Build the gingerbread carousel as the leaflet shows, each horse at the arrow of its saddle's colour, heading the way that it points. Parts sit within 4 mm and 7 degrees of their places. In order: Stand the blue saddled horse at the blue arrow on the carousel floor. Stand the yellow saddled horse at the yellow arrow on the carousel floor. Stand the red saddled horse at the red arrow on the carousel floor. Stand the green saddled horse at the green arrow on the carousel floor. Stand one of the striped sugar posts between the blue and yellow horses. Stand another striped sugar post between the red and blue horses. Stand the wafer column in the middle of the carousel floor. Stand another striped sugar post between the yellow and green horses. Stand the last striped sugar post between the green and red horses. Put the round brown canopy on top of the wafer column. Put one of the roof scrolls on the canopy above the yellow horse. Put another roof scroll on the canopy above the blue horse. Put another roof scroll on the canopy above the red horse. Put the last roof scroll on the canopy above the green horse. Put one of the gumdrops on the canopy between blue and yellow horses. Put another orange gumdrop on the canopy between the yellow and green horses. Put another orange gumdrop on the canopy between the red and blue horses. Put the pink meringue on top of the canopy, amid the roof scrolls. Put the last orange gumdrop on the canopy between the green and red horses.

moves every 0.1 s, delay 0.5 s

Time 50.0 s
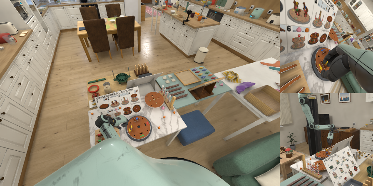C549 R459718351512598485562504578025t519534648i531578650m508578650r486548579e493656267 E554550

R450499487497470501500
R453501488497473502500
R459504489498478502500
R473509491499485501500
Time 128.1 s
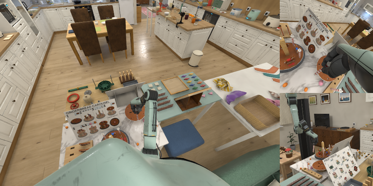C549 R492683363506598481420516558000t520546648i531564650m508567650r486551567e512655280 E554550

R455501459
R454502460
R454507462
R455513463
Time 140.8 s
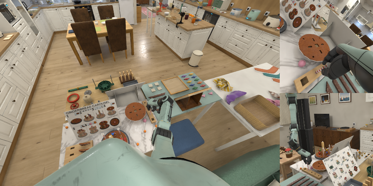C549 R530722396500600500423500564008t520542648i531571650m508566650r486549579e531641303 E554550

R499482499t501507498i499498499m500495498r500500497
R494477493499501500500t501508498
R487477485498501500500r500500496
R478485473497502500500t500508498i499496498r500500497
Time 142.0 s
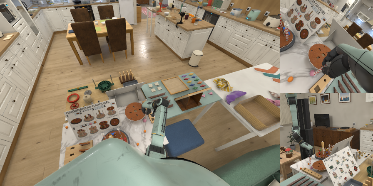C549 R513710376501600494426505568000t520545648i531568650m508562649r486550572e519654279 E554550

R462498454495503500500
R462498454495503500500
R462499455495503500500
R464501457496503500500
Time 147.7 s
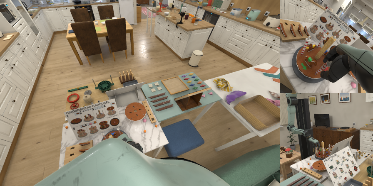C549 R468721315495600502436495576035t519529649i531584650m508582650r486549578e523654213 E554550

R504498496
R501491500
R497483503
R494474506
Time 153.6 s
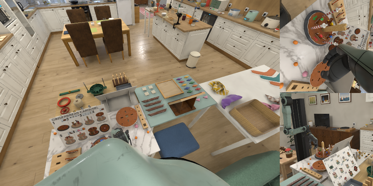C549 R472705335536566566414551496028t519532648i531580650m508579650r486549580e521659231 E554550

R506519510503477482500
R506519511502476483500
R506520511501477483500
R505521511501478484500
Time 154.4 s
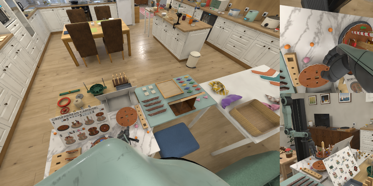C549 R475721346506543590473588461028t519532648i531580650m508579650r486549580e518660235 E554550

hold
hold
hold
hold
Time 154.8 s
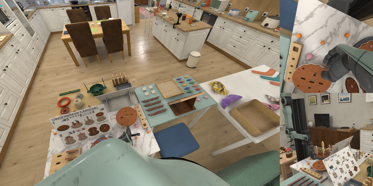C549 R476729350489542590503591458028t519532648i531580650m508579650r486549580e516660237 E554550

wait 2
R500506503495500500500
R499513507490500499500
R498515516489500498500
R497514524490499498500
R497508528493500499500
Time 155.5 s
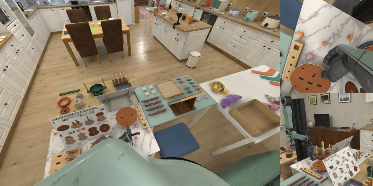C549 R476730350488542590506591458028t519532648i531580650m508579650r486549580e516660237 E554550

R497502526498500500500
R497497519506500501500
R498495511513500502500
R500494502518500502500
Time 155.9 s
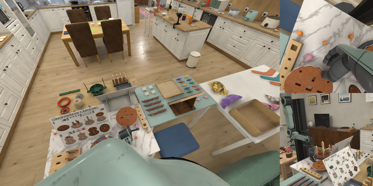C549 R476737357488555583508583445028t519532648i531580650m508579650r486549580e510660250 E554550

R501493495520500502500
R500494493519500502500
R500495495515500502500
R500496497509499502500
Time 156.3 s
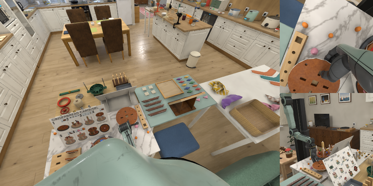C549 R475737366488549586507587452028t519532648i531580650m508579650r486549580e508660254 E554550

hold
hold
Ri499499500
Rt500501500i500498500
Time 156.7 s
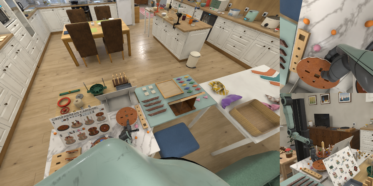C549 R475733365487524596504597476029t519532648i531580650m508580650r486549580e512660245 E554550

Rt500504500i500495500
Ri500499500
Rt500504500
Rt500503500
Rt500503500
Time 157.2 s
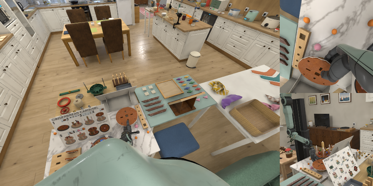C549 R475733364486521597504598479028t519532648i531580650m508580650r486549580e513660243 E554550

Rt500503500
Rt500503500
R500500500t500503500
Rt500503500
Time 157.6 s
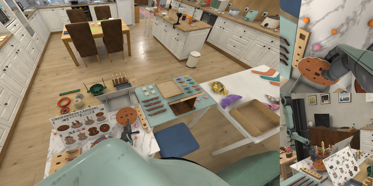C549 R475733364486521597504598479023t519537648i531579650m508580650r486549580e513660243 E554550

hold
Rt500503500
hold
Rt500502500
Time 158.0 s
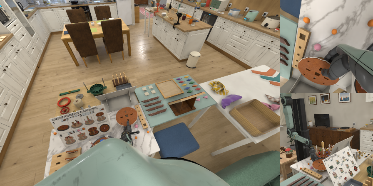C549 R475733364486521597504598479020t520541648i531579650m508580650r486549580e513660243 E554550

Rt500502500
Rt500502500
Rt499502500
Rt499502500
Rt500502500
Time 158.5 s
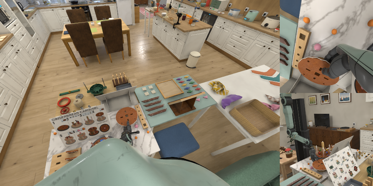C549 R475733364486521597504598479015t520545648i531579650m508580650r486549580e513660243 E554550

Rt500503500
hold
Rt500498500i500498500
Rt501506497i499494498m500496498r500500498
Rt502519492i499488496m500490496r500500496
Rt504530485i498483494m499485494
Rt504529485i498483494m499486494r500500496
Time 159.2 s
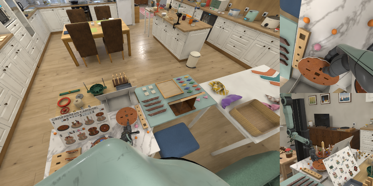C549 R475733364486521597504598479012t519549648i531579650m508580650r486549580e513660243 E554550

Rr500500497
Rt504527486r500500497
Rr500501497
Rr500501497
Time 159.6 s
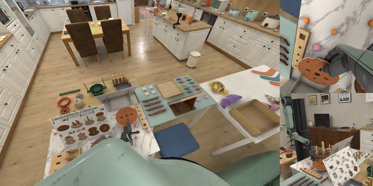C549 R475733364486521597504598479004t520553646i531576649m508576648r486549577e513660243 E554550

hold
Rr500501497
hold
hold
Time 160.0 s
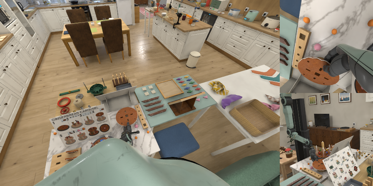C549 R475733364486521597504598479003t520554646i531575649m508576648r486549573e513660243 E554550

R500498500r500501498
R500490500
R500481499
R500475499500501501500
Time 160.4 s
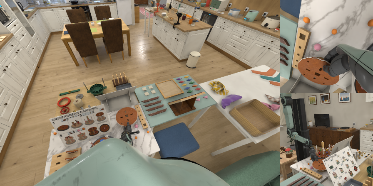C549 R475733364486521597504598479003t520554646i531575649m508576648r486551569e513660243 E554550

R500473500500503503500
R499477501500509511500
R498483501499514519500
R497486500498517523500
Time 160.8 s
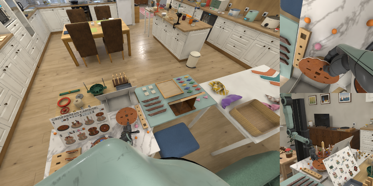C549 R475728364486522597504598479003t520554646i531575649m508576648r486552567e513660242 E554550

R498486500497518524500
R498486501497518525500
R498486501496518525500
R498486501494518524500
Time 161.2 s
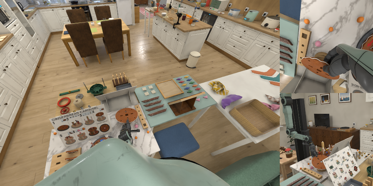C549 R475719364495522597485596477003t520553647i531574649m508576647r486552567e514660240 E554550

R499486501493517524500t505529485m499488496
R499487501493517525500
R499487501492517525500
R499487502490516524500
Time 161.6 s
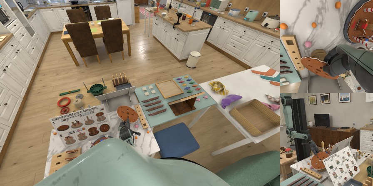C549 R474713364513530594444581482003t520553647i531574649m508576647r486552567e514660239 E554550

R500486502489516523500
R500487502488516523500
R500487502488515523500i497485495m500486494
R501488502487515523500
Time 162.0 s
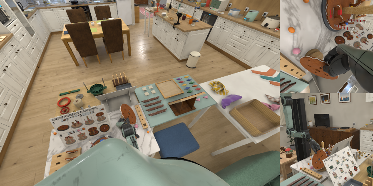C549 R474708364523549584414551493003t520553647i531574648m508576648r486552567e514660240 E554550

R501488502486515523500
R501488503484515522500
R501489503483514521500
R501489503483514521500
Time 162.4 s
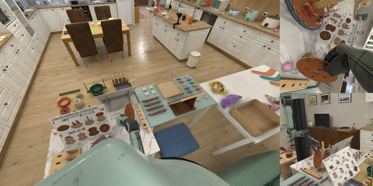C549 R474703364519572567402518510003t520554646i531575649m508576649r486552567e512660243 E554550

R502489502482514521500
R502490502481513520500t504526487i498482494
R501490502480513519500
R501491503479513519500
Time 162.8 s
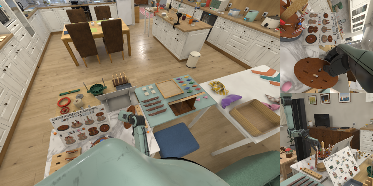C549 R474699364504590544406489532003t520555646i530576649m509577649r486552567e511660249 E554550

R502492502478513518500
R502492502478513517500
R501492502477512517500
R501492501476512516500
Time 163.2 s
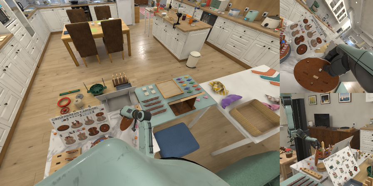C549 R473695364481597517422475557003t520555646i530577650m509577649r486552567e511660256 E554550

R501493501476512515500
R501494501475511514500
R500494500474511513500
R499494499473511513500
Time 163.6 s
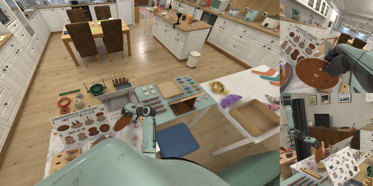C549 R473691364455589490442479579003t520554646i530576650m509576649r486552567e513659264 E554550

R499495499473510512500
R498495498473510510500
R497495497472510510500
R497496497472510509500
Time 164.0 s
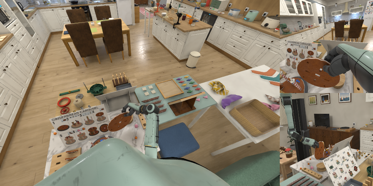C549 R472687363434568469460502592003t520554646i530575650m509576649r486552567e515658269 E554550

R496497496471509508500
R495499494471509507500
R494500493471509506500
R493501492470508505500t506528486i498484494
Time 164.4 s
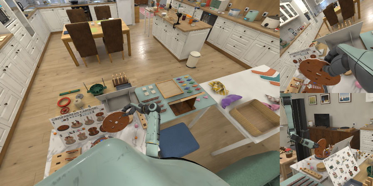C549 R470684362418539458471535589003t519554646i530575650m509576648r486552567e516657273 E554550

R492502492470508504500
R492502491470508503500
R493501490470507503500
R493501489470507502500
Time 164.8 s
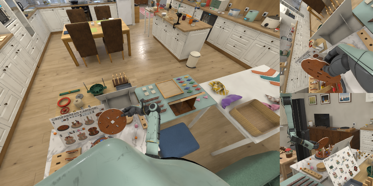C549 R468682360409511459477569569003t519553647i530575649m509575648r486552567e516656274 E554550

R492501487470507500500
R489500481475505500500
R486499473482504500500t506530485m498488496
R484500462490502500500
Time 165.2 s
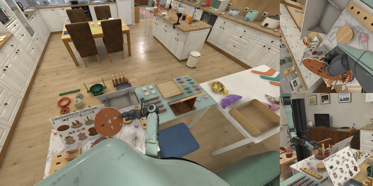C549 R464682356405489471479592533003t520552647i530574649m509575647r486552567e515656273 E554550

R483500455
R485500451
R487502451
R489509454
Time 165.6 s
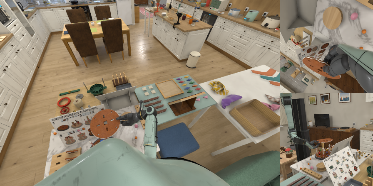C549 R459682348403482486482598498003t520552647i530574649m508575647r486552567e513658266 E554550

R490516459
R494520474
R498519489
R500512498
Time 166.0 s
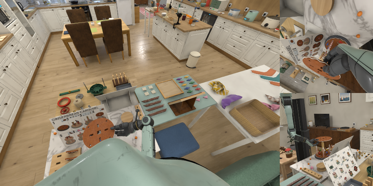C549 R452683327402482487482598496003t519552647i530574649m507574648r486552567e512660246 E554550

hold
hold
Rt506531484i498486495m500489496
hold
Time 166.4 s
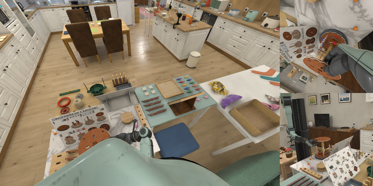C549 R449691315403481487482598496003t519552647i530574649m507574648r486552567e512660235 E554550

hold
R500500500499500501500
hold
hold
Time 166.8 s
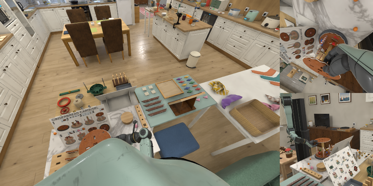C549 R449692315403481487482598496003t519552647i530574649m507575648r486552567e512660234 E554550

hold
R500499501498502499500
R499500501496503497500
R498503501496502496500
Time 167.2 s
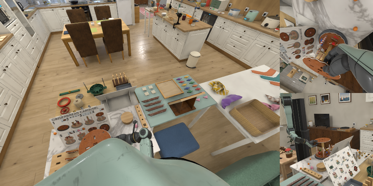C549 R449692315403481487481598495003t519552647i530574649m508575648r486552567e512660234 E554550

R498506501498501495500
R499507500499500497500
R500507500
R501505500
R502503499
